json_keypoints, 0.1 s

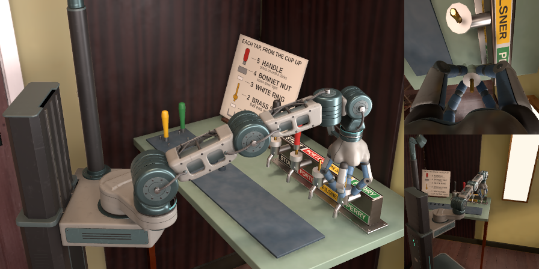R 681 12 130, -1 0 -100, 92 -38 -1, 33, tips 0 -25 156, 26 0 156, 0 26 157, -26 0 157. Base. Camera 382 -1356 1011, -6 88 -46, 100 6 -2
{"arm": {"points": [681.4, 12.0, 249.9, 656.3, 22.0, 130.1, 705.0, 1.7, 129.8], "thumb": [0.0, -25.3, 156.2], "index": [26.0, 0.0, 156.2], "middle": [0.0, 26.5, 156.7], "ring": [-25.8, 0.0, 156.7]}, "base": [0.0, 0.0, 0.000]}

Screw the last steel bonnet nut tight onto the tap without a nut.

{"arm": {"points": [682.4, 12.9, 250.1, 670.0, 27.4, 130.1, 694.9, -1.7, 130.1], "thumb": [0.0, -17.0, 153.0], "index": [12.7, -1.0, 150.4], "middle": [0.0, 11.6, 150.6], "ring": [-11.1, -1.0, 150.2]}}
